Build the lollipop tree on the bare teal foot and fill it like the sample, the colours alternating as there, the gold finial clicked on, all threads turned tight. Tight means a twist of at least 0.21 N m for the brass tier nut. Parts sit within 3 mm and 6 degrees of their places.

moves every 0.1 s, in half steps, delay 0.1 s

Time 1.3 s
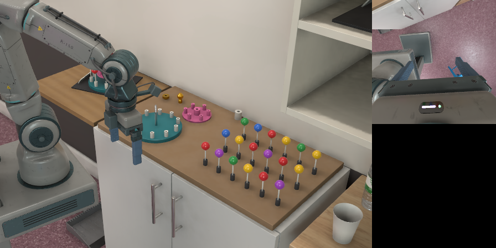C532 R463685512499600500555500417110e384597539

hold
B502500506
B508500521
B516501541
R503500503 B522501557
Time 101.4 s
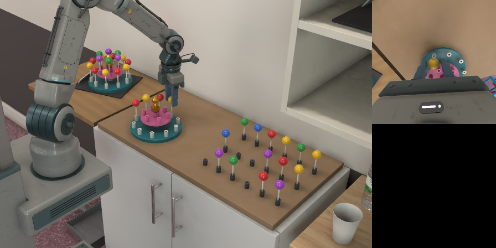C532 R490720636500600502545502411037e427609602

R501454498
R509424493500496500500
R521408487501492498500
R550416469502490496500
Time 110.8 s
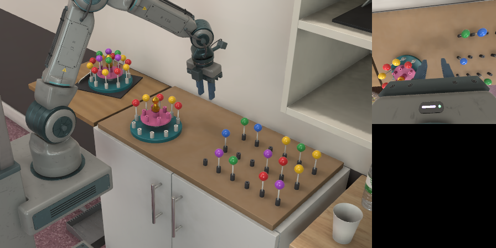C532 R522701612511598514573501432036e435605587

R601518443
R598516444502500496500
R598516444502502496500e575546498
R598516444502502496500e577550494
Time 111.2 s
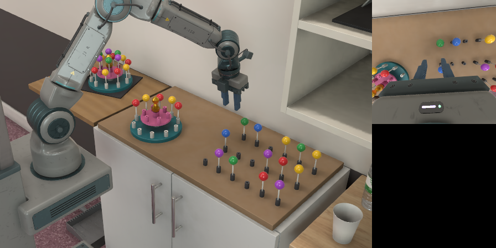C532 R542704601513598515573501432036e451613588

R598518444502500496500e578556486
R598516444503500497500e579560478
R599518442503500497500
R599520442502500496500
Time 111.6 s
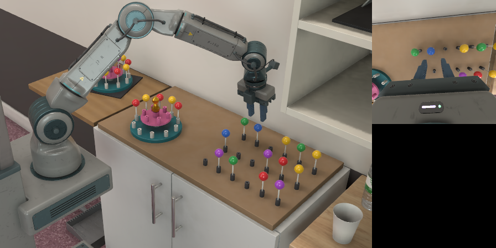C532 R562707589514598516573501432036e467624585

R592526448502500496500
R580532456502500496500
R559540469
R531548483
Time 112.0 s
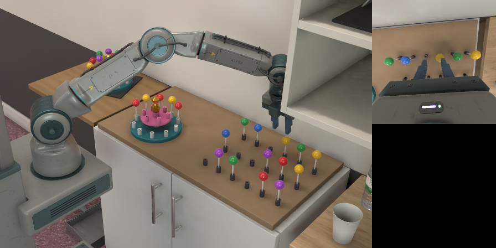C532 R579713579515597517573500432036e482639578

R511546496
R500538500501500498500
R500526500
hold
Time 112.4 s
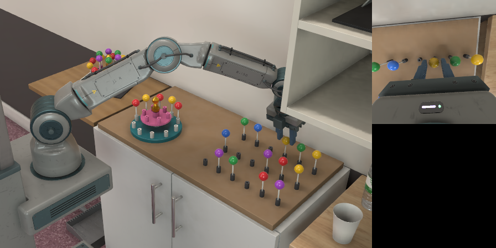C532 R582722578516597517573500432036e487646576

R500504500
hold
hold
R500500500500500500485
hold
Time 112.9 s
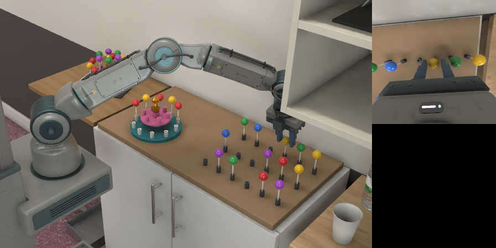C532 R582723578516597517573500432036e487646576

hold
hold
R500498500
R500484500
R499466502
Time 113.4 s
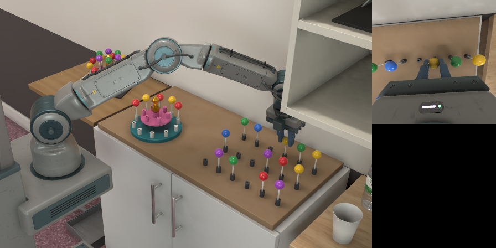C532 R582723578516597517573500432026e487646576

R489448504
R474444510
R444450524
R415462535
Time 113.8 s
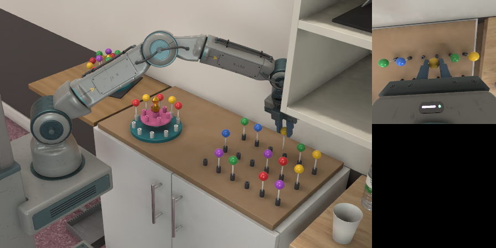C532 R579713580517597518573500432026e484641577

R396472544501500503500e414410537
R388480548
R388486548
R386488547
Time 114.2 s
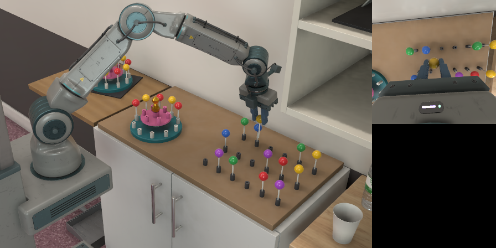C532 R558708588516597518573501432026e468624583

R386486547501500503500
R388486547
R389486546
R389486546
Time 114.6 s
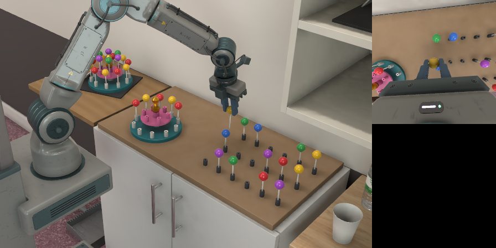C532 R535705598515597519573502432026e450611584

R388486547501500503500
R388488548
R391490546
R391494545
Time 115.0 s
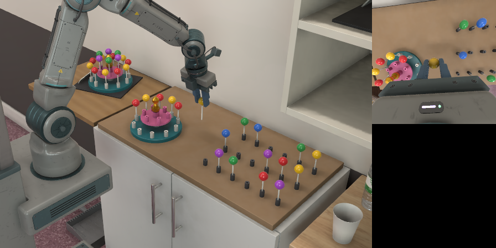C532 R513703607515597519573502431026e432602580

R406506540501500503500
R427520532
R459530519
R483532508
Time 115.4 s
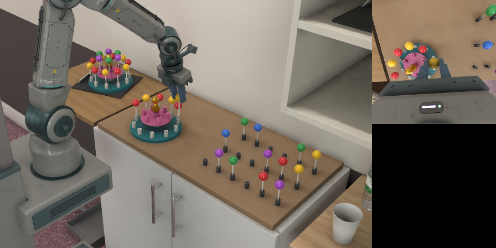C532 R496705614514597519573503431026e421598575

R497522501
hold
hold
hold
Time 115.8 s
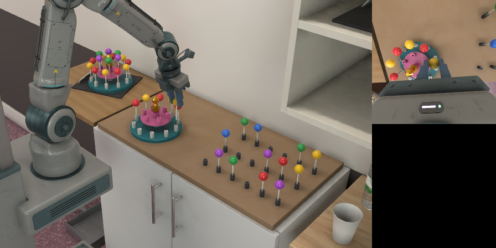C532 R494708615514597519573503431026e421599576

hold
R499508497
R497516497498500499500
R497522497
R498524499
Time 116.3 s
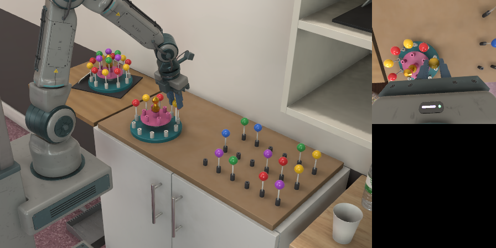C532 R494710614514597519573503431026e422599577

R500524500
R500524500501500498500
R500524500
R499526497
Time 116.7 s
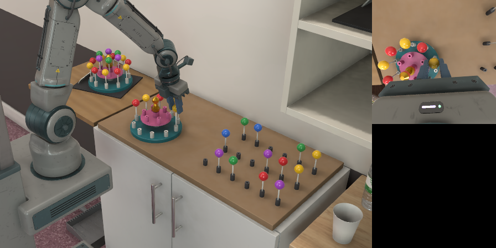C532 R494715614515597519573502431026e424600579

R500524500
R500518500
R500508500
hold
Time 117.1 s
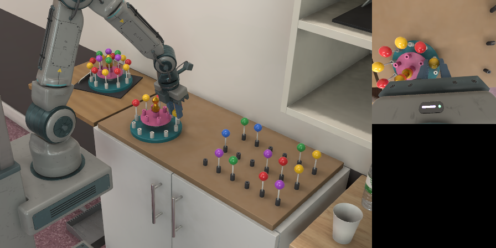C532 R494719614515597519573502431026e427601581

hold
R500502500499500502518
hold
hold
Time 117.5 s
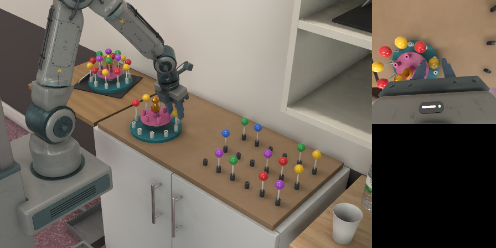C532 R494720614515597519573503431044e427601581

hold
R500496500
R500480500
R501458498
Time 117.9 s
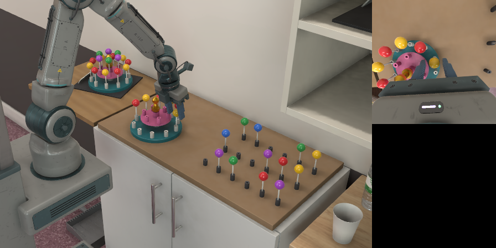C532 R494719614514597519573503431044e427601581

R507432490497500501500
R517418477497500503500
R538428453497500503500
R554452430494500504500
